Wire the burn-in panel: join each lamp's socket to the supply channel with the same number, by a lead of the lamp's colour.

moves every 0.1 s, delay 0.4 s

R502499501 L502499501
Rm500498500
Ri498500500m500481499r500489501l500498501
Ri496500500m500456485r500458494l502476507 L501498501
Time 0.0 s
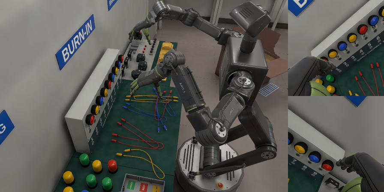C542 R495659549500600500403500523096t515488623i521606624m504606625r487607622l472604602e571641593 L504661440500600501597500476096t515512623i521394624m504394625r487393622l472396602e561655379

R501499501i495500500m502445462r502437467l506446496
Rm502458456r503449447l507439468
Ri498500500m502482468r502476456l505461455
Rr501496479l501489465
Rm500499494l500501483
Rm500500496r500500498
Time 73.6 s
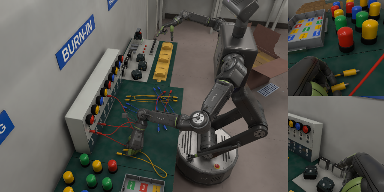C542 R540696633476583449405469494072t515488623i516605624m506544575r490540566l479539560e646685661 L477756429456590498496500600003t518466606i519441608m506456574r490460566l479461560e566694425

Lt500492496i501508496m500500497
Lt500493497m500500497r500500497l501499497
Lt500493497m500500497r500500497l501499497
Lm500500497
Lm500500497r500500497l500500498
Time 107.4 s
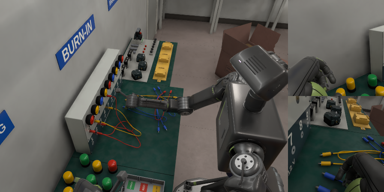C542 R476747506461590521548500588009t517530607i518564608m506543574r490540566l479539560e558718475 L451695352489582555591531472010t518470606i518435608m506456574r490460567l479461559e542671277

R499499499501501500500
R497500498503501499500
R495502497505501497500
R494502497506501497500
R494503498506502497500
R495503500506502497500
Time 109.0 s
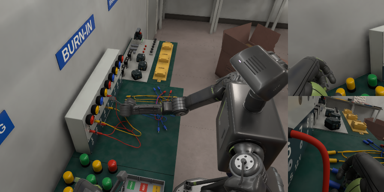C542 R471753505469589534550485585009t517530607i518564608m506543574r490540566l479539560e550713469 L451695352489582555591531472010t518470606i518435608m506456574r490460567l479461559e542671277

R501503500
R501502500
R502503500
R502503501
R501503501
R501499501
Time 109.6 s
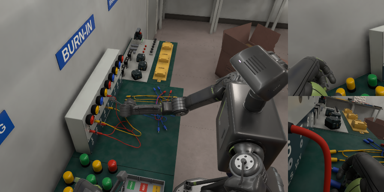C542 R471754505469589534550485585009t517530607i518564608m506543574r490540566l479539560e550713469 L451695352489582555591531472010t518470606i518435608m506456574r490460567l479461559e542671277

Rt500499500
hold
hold
hold
hold
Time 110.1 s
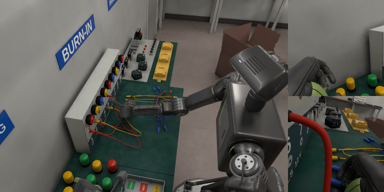C542 R471755505469589534550485585009t517530606i518564608m506543574r490540566l479539560e550713469 L451695351489582555591531472010t518470606i518435608m506456574r490460567l479461559e542671277

R501500500
R502501499500500499500
R501501498
R499501496499500500500
R498502495494501504500t499499501
R498503495488501507500
R500502497491500506500
hold
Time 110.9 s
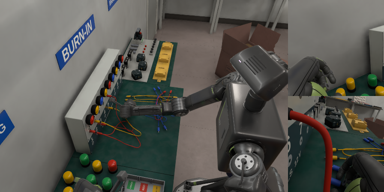C542 R471755505470589534550484585009t518530606i518564608m506543574r490540566l479539560e549713468 L451695352489582555591531472010t518470606i518435608m506456574r490460567l479461559e542671277

R501501500499500500500t499498501
hold
hold
R502500502
R503500504
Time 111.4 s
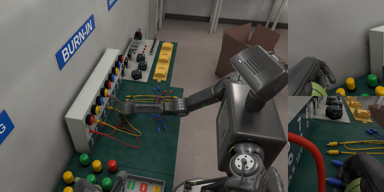C542 R470756503463590524551498586009t518530606i518565608m506543574r490540566l479539560e551714469 L451695352489582555591531472010t518470606i518435608m506456574r490460567l479461559e542671277

R503500504t498498501
hold
hold
hold
hold
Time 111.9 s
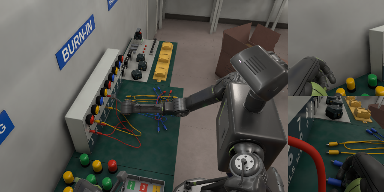C542 R470756503463590524551498586010t518528607i518565608m506543574r490540566l479539560e551714470 L451695351489582555591531473010t518470606i518435608m506456574r490460567l479461559e542671277

Rt499501500i500499500
R502501502t500505500i501495500
R502502502
Rt500505500i500495500
Ri500495500
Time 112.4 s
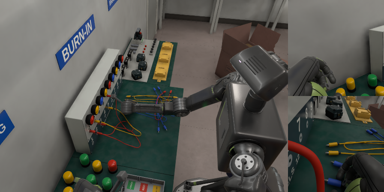C542 R470756504463590524551498586010t517528607i518564608m506543574r490540566l479539560e551714470 L451695352489582555591531472010t518470606i518435608m506456574r490460567l479461559e542671277

Ri500495500
Rt499497500i500499500
Rt500500498i501498498m500500499r500500499l500500499
Rt500504498i501496497m500500497r500500497l501500497
Rt500506497i501494496
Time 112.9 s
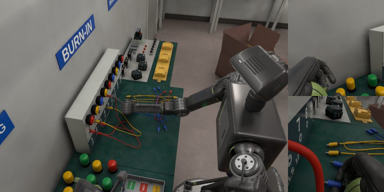C542 R470756504463590524551498586002t518533606i518558608m506543574r490540566l479539560e551714470 L451695351489582555591531472010t518470606i518435608m506456574r490460567l479461559e542671277

Rt500506498m500500497r500500497
Rt500506498i501493498m500500497r500500497l501500498
R502499501t500508497i502492497m500500497l500500498
R503495500t501513493i503487493m500500497r500500497l500500498
R505489499t501515491i503486491m500500497r500500497l500500498
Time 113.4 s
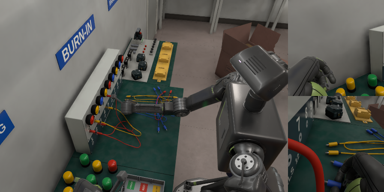C542 R470756504463590524551498586001t519534605i519556606m506544571r490540563l479539557e551714470 L451695352489582555591531472010t518470606i518435608m506456574r490460567l479461559e542671277

R508480499t501513494i502488494m500500497l500501498
R512474498499500501500t500508497i502492497m500500497r500501497l500501498
R515469497498497505500t500507497m500500497l500501498
R516466495497494508500t500509495i502491495m500501498
R515468492496493509500t500511494i501489494r500501499l500501499
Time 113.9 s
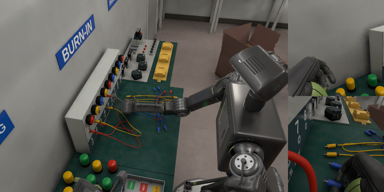C542 R473750503463590524551498586000t519535606i519556608m506544566r490540559l479540553e553716471 L451695352489582555591531472010t518470606i518435608m506456574r490460567l479461559e542671277

R512471487495493509500t500513492i501488492m500501499l500501499e514507508
R508476482495494508500t501515491i502486491r499502499
R504481477495493508500t502516490i503485490
R500487471494492509500t501515491i502486491
R498492467494492509500t500511494i502490494r500501499
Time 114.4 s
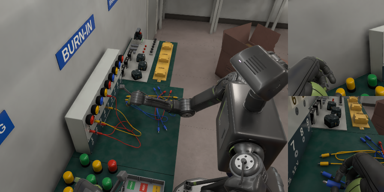C542 R479735499450585514542510590001t518534606i519555608m506545563r490541557l478541551e562721475 L451695352489582555591531472010t518470606i518435608m506456574r490460567l479461559e542671277

R495496462493491510500t500507496i502493496
R493498459492490511500e507509486
R493499459492490510500e506507491
R493500460494491508500e503502499
R492500457496494505500e494495502
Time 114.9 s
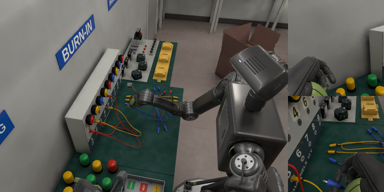C542 R477729482436577497526525593001t519534606i520556608m506545563r490543556l478542551e566726470 L451695352489582555591531472010t518470606i518435608m506456574r490460567l479461559e542671277

R491499453e486493491
R491499452t500509496i500491495e483495476
R491499451t500508496i500492495e484495469
R491500454e484493474
R490501461499499501500e483489485
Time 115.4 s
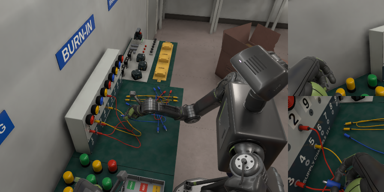C542 R472729455428567482511536593001t519534606i520556608m506545563r490543556l478542551e565726467 L451695352489583555591531472010t518470606i518435608m506456574r490460567l479461559e542671277

R488504468e481486494
R485507475t501509495e479483498
R481511482t501508496e479482499
R478514487500500500500t501510495i502491495e479480500
R476517493t501511494i502489494e480480501
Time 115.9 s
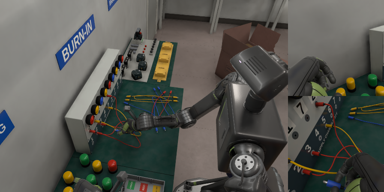C542 R465730433428567481510536593001t518534606i519556608m506545563r490543556l478542551e556721456 L451695351489582555591531472010t518470606i518435608m506456574r490460567l479461559e542671277

R474520499t501514493i503487492e481479501
R475520504t502515492i503485491e482479501
R478517506t502517491i504484490e484480499
R484512505t502518490i504483489e488485497
R490508503e492490496
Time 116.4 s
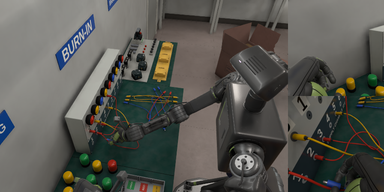C542 R452740428428567482510536593001t518535606i519556608m506545563r490543556l478542551e545711457 L451695352489582555591531472010t518470606i518435608m506456574r490460567l479461559e542671277

R496504502t501514493i503486492
R499500502t500509496i502490495
Ri502491495
hold
hold
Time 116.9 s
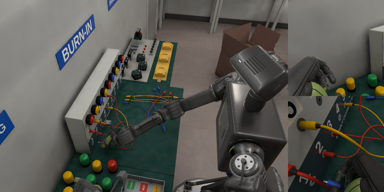C542 R445745429428567482510536593001t518535607i519556609m506545563r490543555l478542551e540704456 L451695351489582555591531472010t518470606i518435608m506456574r490460567l479461559e542671277

R497501500
R494503499e494492492
R492503499e492489492
R492503499e493490491
R492502501e493490491
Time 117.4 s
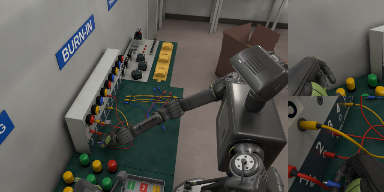C542 R444746430428567482510536593001t518534607i519556609m506545563r490543555l478542551e540704456 L451695352489582555591531472010t518470606i518435608m506456574r490460567l479461559e542671277

R493501501e494490492
R494500501e494490493
R496500502t501510495i501490494e495492494
R496499502t501509495e495492495
R496498502t501510495
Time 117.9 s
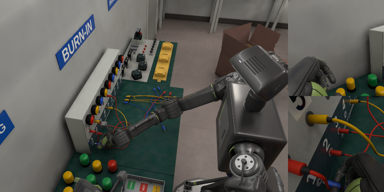C542 R440747429428567482510536593001t518534607i519556609m506545563r490543555l478542551e537699452 L451695352489582555591531472010t518470606i518435608m506456574r490460567l479461559e542671277

R496495502t502512494i503489493
R497493501t502514493i503487492
R498491500t502515492i503486491e496491500
R498490499t503517491i503484490e495489500
Rt504518490i504483488
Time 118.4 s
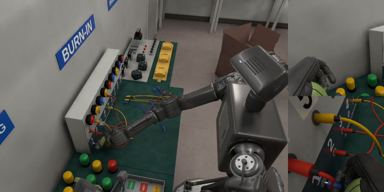C542 R438747429428567482510536593001t517534606i518556609m506545563r490543555l478542551e535696451 L451695352489582555591531472010t518470606i518435608m506456574r490460567l479461559e542671277

hold
Ri504482487
hold
hold
hold
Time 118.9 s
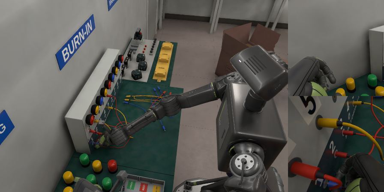C542 R438745429428567482511536593000t516535606i518556609m506545563r490543555l478542551e534693452 L451695352489582555591531472010t518470606i518435608m506456574r490460567l479461559e542671277

hold
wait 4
R498494498t504519489i505481486
R498492497t504520488i505480485
R496492497e495491493
R493492497i505479484e495488491
